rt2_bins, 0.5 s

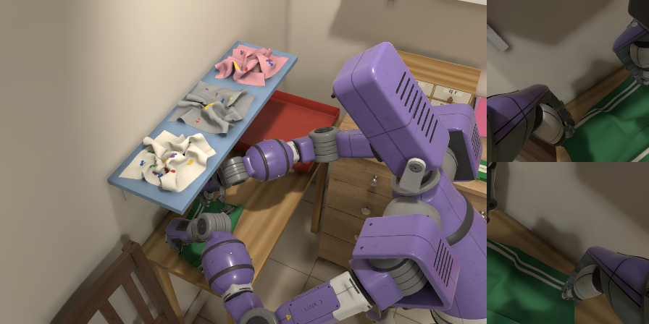R 669 25 23, 2 0 -100, 100 0 2, 0, tips 13 43 125, 17 51 125, 4 47 125, -12 47 122. L 643 195 54, 13 0 -99, -99 0 -13, 0, tips 16 -46 122, 21 -57 125, 4 -54 124, -12 -51 122. Base. Camera 117 732 1168, 34 -59 -73, -89 -46 -4

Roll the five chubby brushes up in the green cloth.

0 129 128 131 128 126 128 241 126 102 136 129 145 133 127 141 131 128 136 128 128 128 128 128 128 128 255 128 128 128 128 128 128 128 128 128 128 128 128 128 128 128
